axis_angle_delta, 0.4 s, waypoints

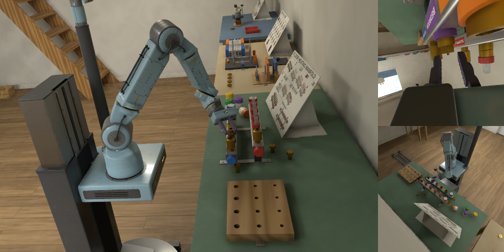R 474 67 944, 40 -71 -57, 87 49 0, 30. Base. Camera 536 -1172 1591, -15 89 -44, 99 11 -11

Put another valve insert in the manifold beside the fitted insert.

position: 1.2 -1.9 4.0; rotation: 0.76 -0.28 -0.59 28.2; gripper: 3.7
base: 0.0 0.1 0.0
